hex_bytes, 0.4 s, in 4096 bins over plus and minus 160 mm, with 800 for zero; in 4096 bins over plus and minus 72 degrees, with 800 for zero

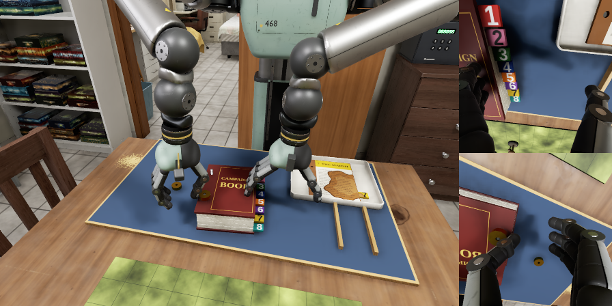R -115 412 472, -6 100 -2, -96 -7 -25, 43, tips 0 -32 145, 23 27 147, 0 28 147, -23 28 147. L 124 433 501, -7 100 0, 98 7 -19, 126, tips 0 84 139, 23 -82 142, 0 -81 142, -23 -80 142. Base. Camera 506, 0 54 84, 100 1 0

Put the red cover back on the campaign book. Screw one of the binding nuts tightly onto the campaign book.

7396B77E37FE80F7239BC80089B7FD80080080080080080080080080080B8017F98008008000008008008008008008008007EF8068007E0803800800800
